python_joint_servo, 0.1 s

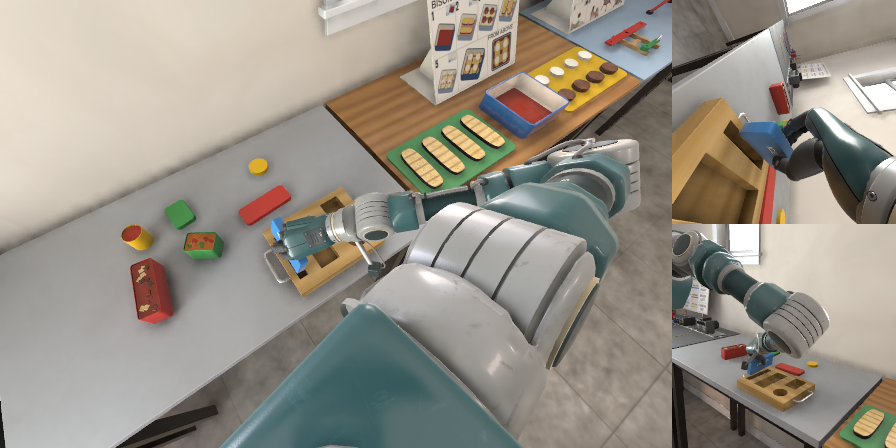R joints -28 68 -19 129 40 -8 -41, 356 -156 100, 63 8 -77, 16 96 23, 16, tips 15 31 124, 24 61 125, 6 61 125, -10 43 56, -22 41 51. Torso joints 845. Base. Camera 97 -50 687, 33 -33 -88, -70 -71 0
arm.servo_j([-0.485, 1.195, -0.339, 2.259, 0.691, -0.145, -0.710])
arm.gripper.move(0.016)
arm.move_thumb(0.015, 0.031, 0.124)
arm.move_index(0.024, 0.061, 0.125)
arm.move_middle(0.006, 0.061, 0.125)
arm.move_ring(-0.010, 0.043, 0.056)
arm.move_little(-0.022, 0.041, 0.051)
torso.move(0.845)
base.move(0.000, 0.000, 0.000)

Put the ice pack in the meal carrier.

arm.servo_j([-0.458, 1.198, -0.381, 2.240, 0.696, -0.126, -0.719])
arm.gripper.move(0.001)
arm.move_thumb(0.017, 0.051, 0.117)
arm.move_index(0.022, 0.050, 0.121)
arm.move_middle(0.005, 0.052, 0.121)
arm.move_little(-0.021, 0.041, 0.051)
